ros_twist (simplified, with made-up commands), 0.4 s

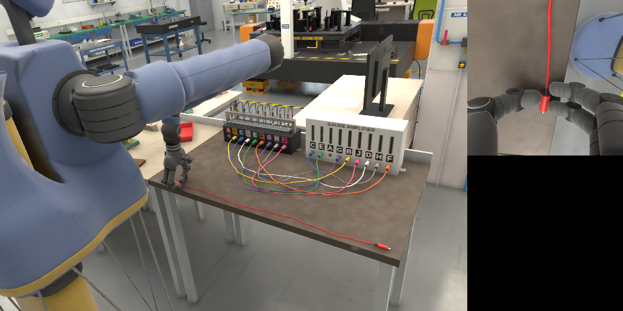R 493 79 5, 0 9 -100, -100 -7 -1, 9, tips 0 -16 158, 15 15 160, -15 15 160. Base. Camera -346 -898 779, 70 55 -47, 57 -81 -10

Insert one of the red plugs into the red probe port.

twist: {linear: {x: 0.001, y: 0.000, z: 0.000}, angular: {x: 0.00, y: 0.00, z: 0.00}}
gripper: {position: 0.000}
thumb: {thumb_x: 0.000, thumb_y: 0.007, thumb_z: -0.004}
index: {index_x: 0.000, index_y: -0.012, index_z: -0.004}
middle: {middle_x: 0.000, middle_y: -0.011, middle_z: -0.004}
cmd_vel: {linear: {x: 0.000, y: 0.000}, angular: {z: 0.000}}
